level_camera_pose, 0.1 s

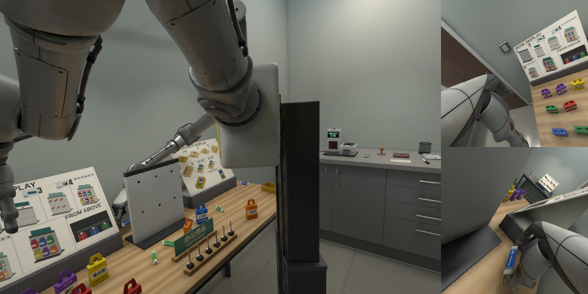R -477 497 1008, -3 100 1, -37 0 -93, 42, tips 12 11 134, 17 89 135, 7 48 67, -11 47 60. L -419 173 386, 0 100 0, 95 0 -31, 68, tips 9 6 134, 16 -109 135, 7 -47 80, -11 -43 71. Base. Camera 553, -1 17 99, 100 7 0
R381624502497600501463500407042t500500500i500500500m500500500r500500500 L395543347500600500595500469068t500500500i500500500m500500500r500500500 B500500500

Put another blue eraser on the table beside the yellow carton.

R382608502498600501463500407027t500511499i500490500 L395542347500600500595500470068i500500499m500500499r500500499
